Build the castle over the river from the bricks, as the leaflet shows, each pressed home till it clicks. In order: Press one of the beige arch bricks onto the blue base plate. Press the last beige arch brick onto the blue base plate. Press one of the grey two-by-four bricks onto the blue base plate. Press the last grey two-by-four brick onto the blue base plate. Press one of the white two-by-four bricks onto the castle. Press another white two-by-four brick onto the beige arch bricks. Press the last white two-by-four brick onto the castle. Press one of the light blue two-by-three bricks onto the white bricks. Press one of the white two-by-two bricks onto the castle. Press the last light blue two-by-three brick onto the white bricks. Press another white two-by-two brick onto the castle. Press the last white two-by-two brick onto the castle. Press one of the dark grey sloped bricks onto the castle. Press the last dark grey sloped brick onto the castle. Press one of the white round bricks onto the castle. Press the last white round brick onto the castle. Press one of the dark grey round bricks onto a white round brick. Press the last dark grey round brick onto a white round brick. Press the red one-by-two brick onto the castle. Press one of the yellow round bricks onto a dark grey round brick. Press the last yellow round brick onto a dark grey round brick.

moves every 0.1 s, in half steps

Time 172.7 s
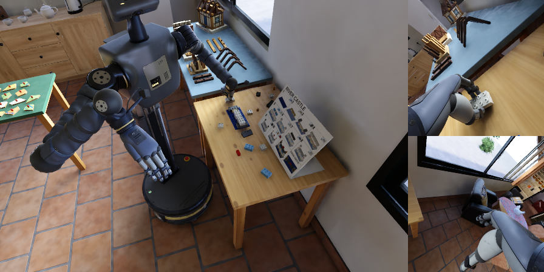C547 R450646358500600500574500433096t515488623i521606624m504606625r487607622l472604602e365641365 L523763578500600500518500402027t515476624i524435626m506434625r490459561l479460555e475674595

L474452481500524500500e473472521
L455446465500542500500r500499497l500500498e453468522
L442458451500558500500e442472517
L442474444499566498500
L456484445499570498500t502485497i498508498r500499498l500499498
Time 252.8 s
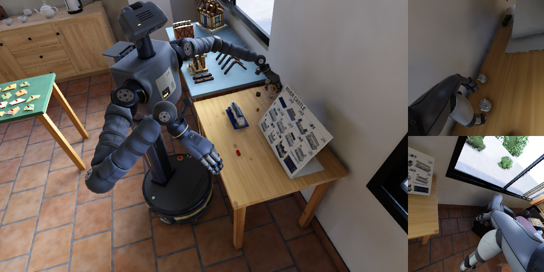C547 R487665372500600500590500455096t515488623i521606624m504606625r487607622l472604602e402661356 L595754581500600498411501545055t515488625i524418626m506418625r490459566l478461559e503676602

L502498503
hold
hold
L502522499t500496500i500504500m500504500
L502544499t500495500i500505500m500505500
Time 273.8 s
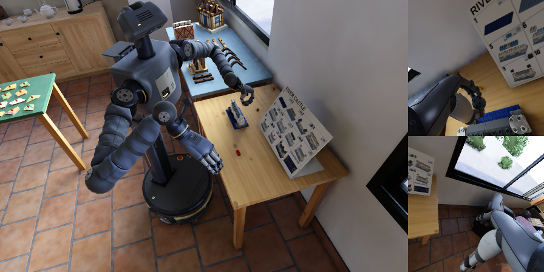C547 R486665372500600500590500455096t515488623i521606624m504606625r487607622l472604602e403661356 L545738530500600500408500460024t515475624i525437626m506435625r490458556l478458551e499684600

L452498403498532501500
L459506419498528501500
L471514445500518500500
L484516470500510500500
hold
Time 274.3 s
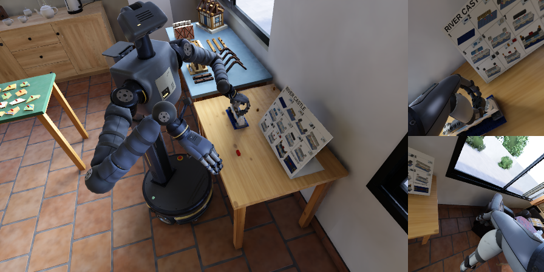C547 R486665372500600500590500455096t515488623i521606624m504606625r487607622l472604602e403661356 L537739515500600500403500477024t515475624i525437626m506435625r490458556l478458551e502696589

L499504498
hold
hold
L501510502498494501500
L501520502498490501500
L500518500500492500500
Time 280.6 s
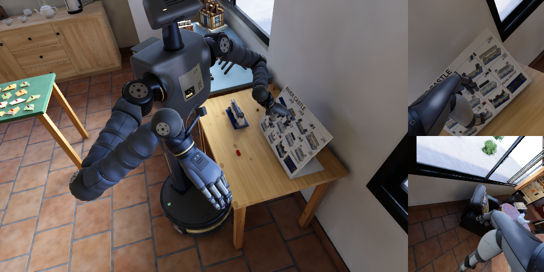C547 R493646333500600500576500435096t515488623i521606624m504606625r487607622l472604602e407640338 L577718457500600499400500497053t515487624i524420625m506420625r490460566l479460559e561677538

L496498505 B524499482
R494494509 L494496509 B510500492
B501500489
B498500475
L498498501 B499500457
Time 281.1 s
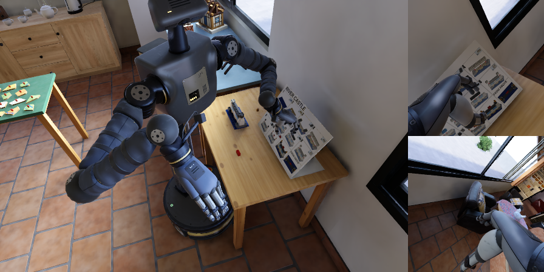C547 R490645328500600500572500431096t515488623i521606624m504606625r487607622l472604602e403640337 L581717448500600499400500502053t515487624i524420625m506420625r490460566l479460559e570677527

R496504493 L499500494 B500500443
L499500491 B501500436
B501500435
B500500440
B500500450
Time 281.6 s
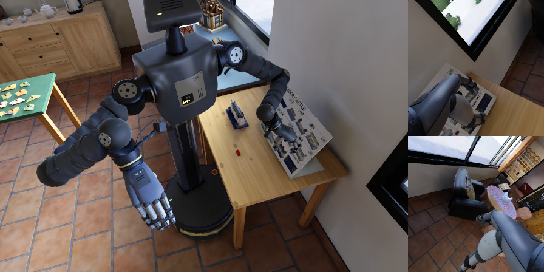C547 R456645324500600500554500416096t515488623i521606624m504606625r487607622l472604602e375640354 L573717419500600499403500526053t515487624i524420625m506420625r490460566l479460559e581677500

B500500464
R504498500 L503500501 B500500482
L503502501
R506500501 L502500503
L502500503
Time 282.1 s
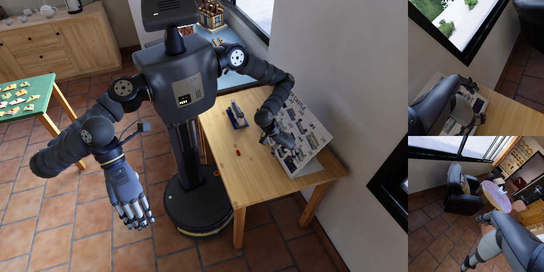C547 R447645325500600500548500412096t515488623i521606624m504606625r487607622l472604602e368640359 L569717412500600499405500532053t515487624i524420625m506420625r490460566l479460559e583677492

hold
hold
R499500498
hold
hold
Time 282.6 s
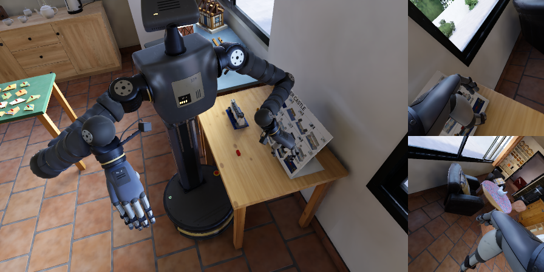C547 R447645325500600500548500412096t515488623i521606624m504606625r487607622l472604602e368640359 L570717412500600499405500532053t515487624i524420625m506420625r490460566l479460559e583677492

hold
L504506502502504503500t500501500i500498500m500498500
L509512504505508508500
L516522511510516513500
L523530519513524518500t500501500
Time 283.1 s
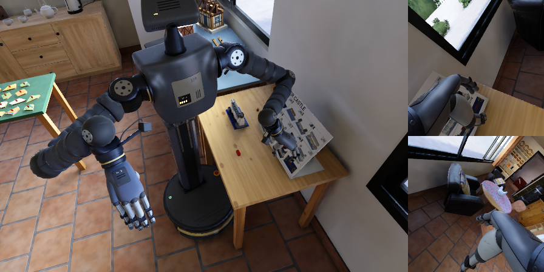C547 R447645325500600500548500412096t515488623i521606624m504606625r487607622l472604602e368640359 L571720413495600503408494538055t515488624i524418625m506418625r490460566l479460559e585673495

L523532530514532522500
L520526537510536524500
L514518541508536524500
L509512541505536520500
L505510546503536517500
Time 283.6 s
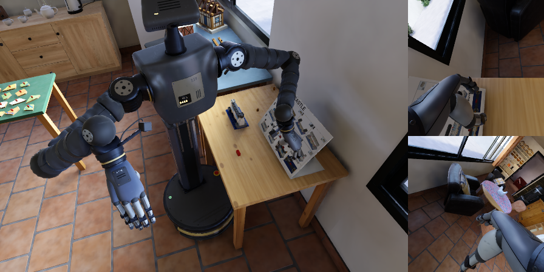C547 R447645325500600500548500412096t515488623i521606624m504606625r487607622l472604602e368640359 L575726423478596518428472563056t515488624i524418625m506418625r490460566l479460559e590655507

L502508548501536516500
L498506550500534514500
L498504553497532511500
L496502554495530510500
L494500555494530509500
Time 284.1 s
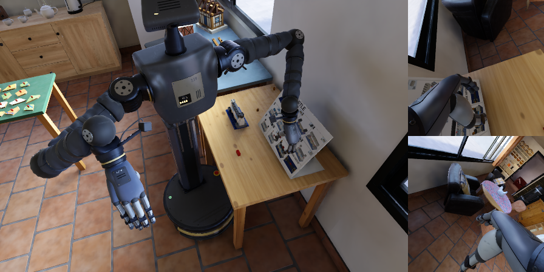C547 R447645325500600500548500412096t515488623i521606624m504606625r487607622l472604602e368640359 L575728438473593524455466582056t515488624i524418625m506418625r490460566l479460559e592633514

L494500558493526507500
L493502561492524505500
L492504566492522505500
L489504573492522505500
L486504577493520507500
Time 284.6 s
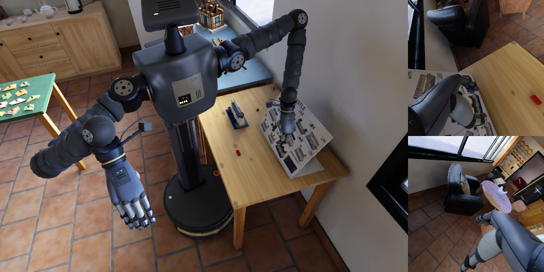C547 R447645325500600500548500412096t515488623i521606624m504606625r487607622l472604602e368640359 L573729455474594523477471593056t515488624i524418625m506418625r490460566l479460559e590612513

L484502581493520507500
L481500587493518507500
L480498593493518507500
L478498601493520507500
L476496609490520506500
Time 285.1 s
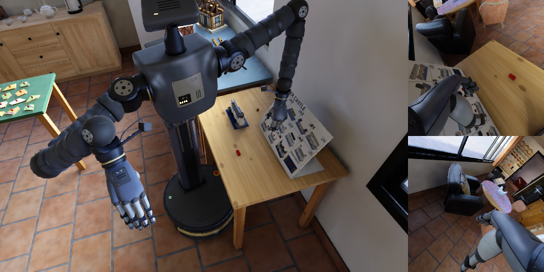C547 R447645325500600500548500412096t515488623i521606624m504606625r487607622l472604602e368640359 L568728479473594521496477597056t515488624i524418625m506418625r490460566l479460559e588602512

L476496614489522505500
L478496617488522503500
L482496619488524500500
L485496620486524497500e505516504
L490498621486524492500e505526508
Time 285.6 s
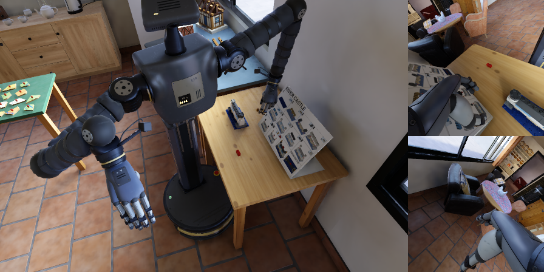C547 R447645325500600500548500412096t515488623i521606624m504606625r487607622l472604602e368640359 L563727511476596515517489598056t515488624i524418625m506418625r490460566l479460559e587602514

L499500623486524490500
L513504619488524484500
L527508612490522480500
L551512600491520475500
L572518590493516469500
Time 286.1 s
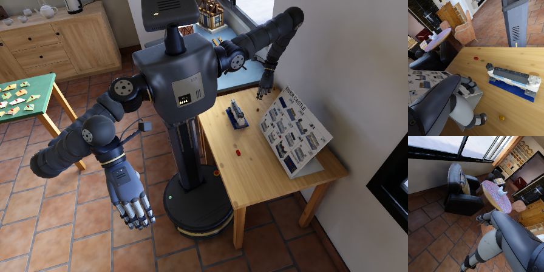C547 R447645325500600500548500412096t515488623i521606624m504606625r487607622l472604602e368640359 L569729542495600507535495593056t515488624i524418625m506418625r490460566l479460559e588614518

L590522566493514466500
L602526543494512464500
L608526518494510464500
L606524500492508465500
L596520488493506469500
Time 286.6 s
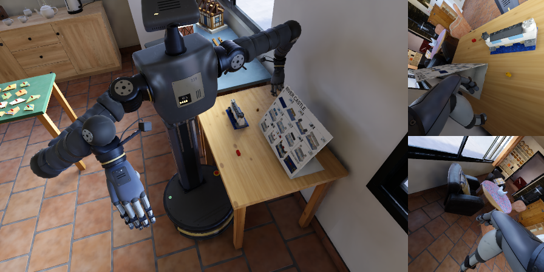C547 R447645325500600500548500412096t515488623i521606624m504606625r487607622l472604602e368640359 L594734552524597500543490590056t515488624i524418625m506418625r490460566l479460559e588629520

L579516479493504474500
L554510481496502482500
L532504487497502488500
hold
L503500498
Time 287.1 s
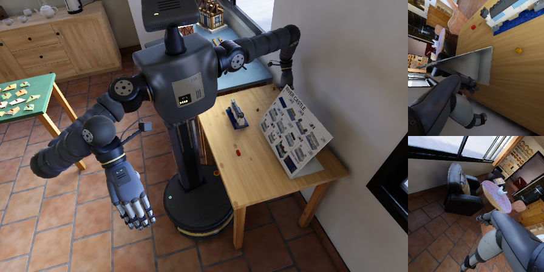C547 R447645325500600500548500412096t515488623i521606624m504606625r487607622l472604602e368640359 L610737548540591494544486589056t515488624i524418625m506418625r490460566l479460559e588632520

hold
hold
L502504492
L507510481
L516520464501500502500
L521528447
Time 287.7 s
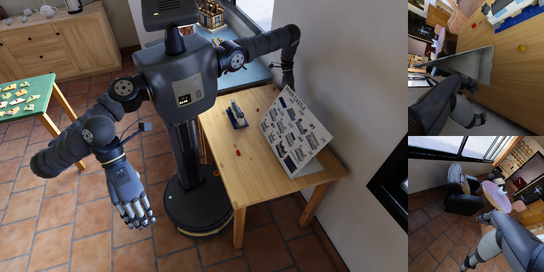C547 R447645325500600500548500412096t515488623i521606624m504606625r487607622l472604602e368640359 L612739544540591494544486589056t515488624i524418625m506418625r490460566l479460559e589632520

L527532434502500503500
L530534427
L531532424502500503500
L526528425
L527524427501500502500
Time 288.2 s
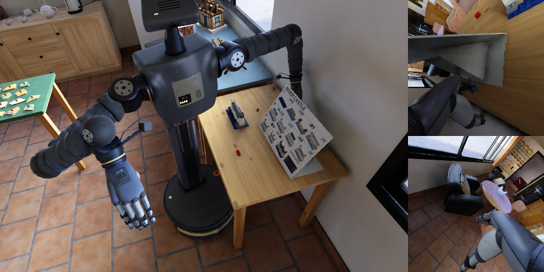C547 R447645325500600500548500412096t515488623i521606624m504606625r487607622l472604602e368640359 L620748524538592496544486588056t515488624i524418625m506418625r490460566l479460559e589631519

L527522427501500502500
L526520425
L525518426
L524516424
L524514424
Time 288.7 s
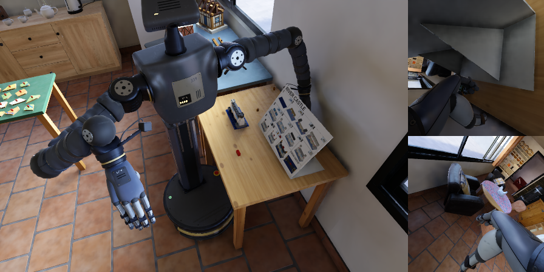C547 R447645325500600500548500412096t515488623i521606624m504606625r487607622l472604602e368640359 L627753504537593497545485588056t515488624i524418625m506418625r490460566l479460559e590634517

L524512424
L523508427
L521506431
L518504437
L516502446
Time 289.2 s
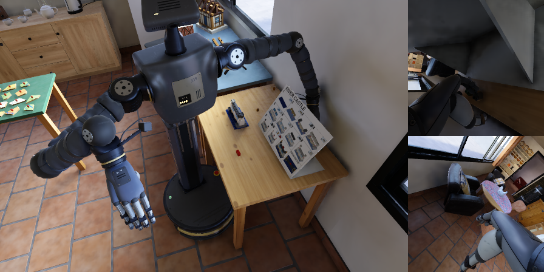C547 R447645325500600500548500412096t515488623i521606624m504606625r487607622l472604602e368640359 L633756485537593497545485588056t515488624i524418625m506418625r490460566l479460559e591638514

L513502452
L510500463
L508498471
L506500480
L504500488
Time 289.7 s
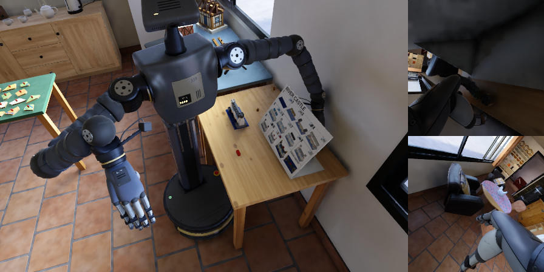C547 R447645325500600500548500412096t515488623i521606624m504606625r487607622l472604602e368640359 L636756476537593496545486588056t515488624i524418625m506418625r490460566l479460559e592641512

L501500494
hold
hold
hold
L499506503498498504500t500494500i500505500m500505500
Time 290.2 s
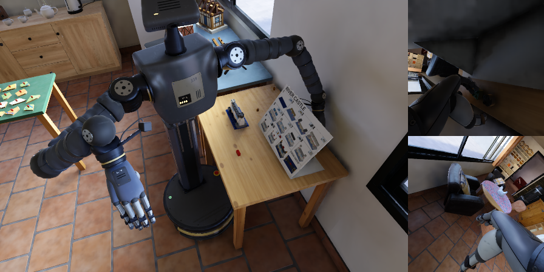C547 R447645325500600500548500412096t515488623i521606624m504606625r487607622l472604602e368640359 L636756475537593496545486588055t515488624i524418625m506418625r490460566l479460559e592641511

L500512507496496505500
L499518506498496504500i500505500
L499522503499496503500t500496500i500504500m500504500
L500526500t501494500
L498526501t500499500
